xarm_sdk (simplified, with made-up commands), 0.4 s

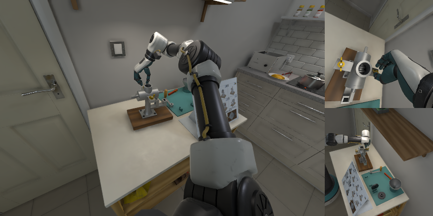R 552 -511 237, -7 -16 -98, 65 74 -17, 17, tips 15 31 124, 21 63 125, 4 63 125, -12 64 121, -28 66 109. Base. Head -52 34. Camera 101 -75 549, 45 -64 -62, -78 -62 8
arm.set_servo_cartesian([552.1, -510.9, 237.0, -170.2, 2.9, 138.9])
arm.set_gripper_position(151)
arm.move_thumb(14.8, 30.9, 124.0)
arm.move_index(20.8, 62.9, 125.2)
arm.move_middle(3.8, 62.8, 124.9)
arm.move_ring(-12.2, 64.0, 121.4)
arm.move_little(-27.7, 65.6, 109.3)
base.move(0.0, 0.0, 0.0)
head.move(-51.6, 34.3)

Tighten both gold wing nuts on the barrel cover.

arm.set_servo_cartesian([552.0, -511.7, 229.8, -169.7, 2.8, 139.7])
arm.set_gripper_position(154)
arm.move_thumb(15.0, 30.4, 124.0)
arm.move_index(20.7, 62.9, 124.9)
arm.move_middle(3.8, 63.0, 125.0)
arm.move_little(-27.6, 65.8, 109.3)
base.move(-0.1, -0.1, 0.0)
